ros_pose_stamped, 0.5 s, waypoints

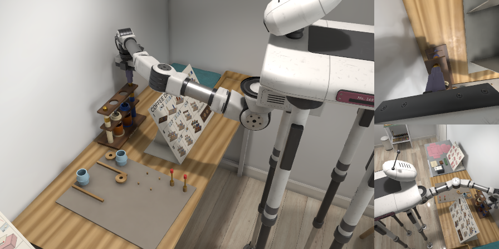R 854 -270 238, 0 0 -100, -99 16 0, 0. Base. Camera 217 1004 1126, 20 -74 -64, -96 -28 1
pose: {position: {x: 0.8541, y: -0.2704, z: 0.2382}, orientation: {x: -0.647, y: 0.763, z: 0.002, w: 0.000}}
gripper: {position: 0.0000}
base: {forward: 0.0000, left: 0.0000, turn_left: 0.000}

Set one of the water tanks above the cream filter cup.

pose: {position: {x: 0.8308, y: -0.1724, z: 0.2450}, orientation: {x: -0.647, y: 0.763, z: -0.002, w: -0.001}}
gripper: {position: 0.0229}
base: {forward: 0.0002, left: -0.0003, turn_left: 0.001}
